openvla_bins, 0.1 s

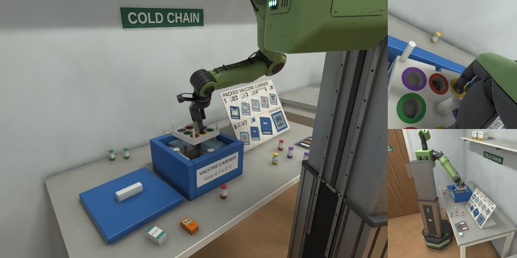R 18 -2 929, 14 91 38, -24 -34 91, 37, tips 13 8 124, 16 75 125, 6 45 62, -10 43 56. Base. Camera 548, -4 -92 -39

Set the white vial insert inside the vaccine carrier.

129 137 131 128 128 128 59 129 128 128 128 128 128 128 128 128 128 128 128 128 128 128
